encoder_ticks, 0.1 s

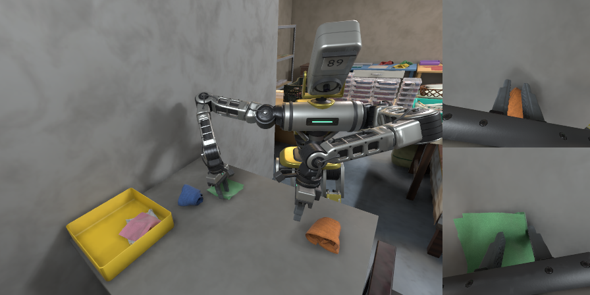R joints 41 107 -68 127 95 -59 -51, 244 -396 19, -2 16 -99, 94 -34 -7, 40. L joints 105 -1 -106 80 106 -68 -18, 432 -104 112, 7 -14 -99, -99 10 -8, 20. Torso joints 331. Base. Camera 982 -187 637, -86 -23 -45, -22 97 -8
2510,3271,1274,3495,3129,1376,1466,40,3244,2033,841,2963,3253,1272,1847,20,331,0,0,2048

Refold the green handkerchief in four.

2507,3267,1272,3493,3124,1380,1468,40,3244,2032,841,2963,3253,1272,1847,20,331,0,0,2048
